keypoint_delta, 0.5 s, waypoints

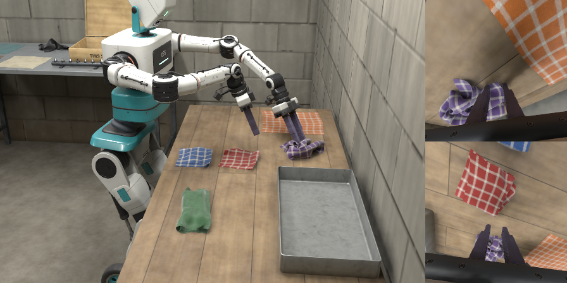R 165 769 1826, 38 93 4, -11 0 99, 28. L 363 857 1939, 40 85 -35, 65 0 76, 30. Base. Camera 876, 0 41 91, 100 0 0

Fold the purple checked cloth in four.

R500501501 L502502498497500497503500503 B500500500
